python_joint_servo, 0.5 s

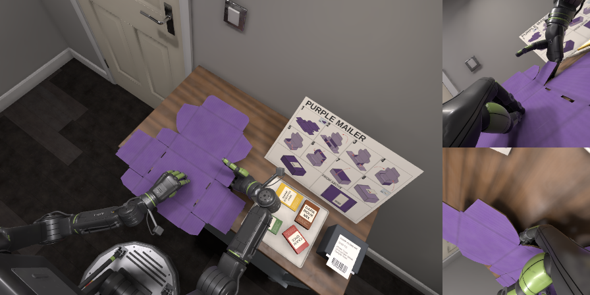R joints 56 17 -24 42 85 -77 85, 657 -104 925, 8 100 5, 28 3 -96, 90, tips 15 -5 124, 21 100 125, 4 100 125, -13 100 122, -27 98 106. L joints 13 8 -44 105 -41 -43 52, 524 -15 866, 70 -15 -70, -68 16 -71, 0, tips 14 -49 122, 22 -53 126, 3 -51 126, -12 -47 122, -28 -49 109. Torso joints 404. Base. Camera 326 -237 1810, 38 19 -91, 57 -82 7
right.servo_j([0.983, 0.297, -0.426, 0.741, 1.478, -1.340, 1.484])
right.gripper.move(0.090)
right.move_thumb(0.015, -0.005, 0.124)
right.move_index(0.021, 0.100, 0.125)
right.move_middle(0.004, 0.100, 0.125)
right.move_ring(-0.013, 0.100, 0.122)
right.move_little(-0.027, 0.098, 0.106)
left.servo_j([0.222, 0.144, -0.766, 1.833, -0.715, -0.752, 0.915])
left.gripper.move(0.000)
left.move_thumb(0.014, -0.049, 0.122)
left.move_index(0.022, -0.053, 0.126)
left.move_middle(0.003, -0.051, 0.126)
left.move_ring(-0.012, -0.047, 0.122)
left.move_little(-0.028, -0.049, 0.109)
torso.move(0.404)
base.move(0.000, 0.000, 0.000)

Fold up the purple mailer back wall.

right.servo_j([0.829, 0.439, -0.518, 1.266, 1.310, -1.157, 1.461])
right.gripper.move(0.096)
right.move_thumb(0.015, -0.013, 0.123)
right.move_index(0.022, 0.107, 0.124)
right.move_middle(0.004, 0.107, 0.125)
right.move_ring(-0.013, 0.107, 0.122)
right.move_little(-0.028, 0.109, 0.099)
left.servo_j([0.218, 0.144, -0.764, 1.810, -0.711, -0.743, 0.925])
left.move_thumb(0.016, -0.048, 0.122)
left.move_index(0.021, -0.047, 0.125)
left.move_middle(0.004, -0.047, 0.125)
